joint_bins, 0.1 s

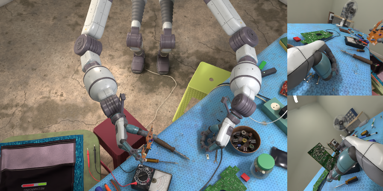R joints 103 16 -44 60 58 -15 67, 1142 22 140, 39 91 -16, 92 -37 14, 72, tips 20 -7 154, 22 120 155, 7 51 138. L joints 101 39 -44 63 89 -50 22, 1038 264 3, 4 -73 -68, -100 -6 0, 0, tips 25 -46 133, 28 -66 136, 9 -54 84. Torso joints 168. Camera 1746 44 1397, -56 -3 -83, -6 100 0

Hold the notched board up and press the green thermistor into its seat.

128 129 125 128 161 129 99 121 128 128 128 128 128 128 128 128 128 128 128 128 128 128 128 128 0 128 128 128 128 128 128 128 128 128 128
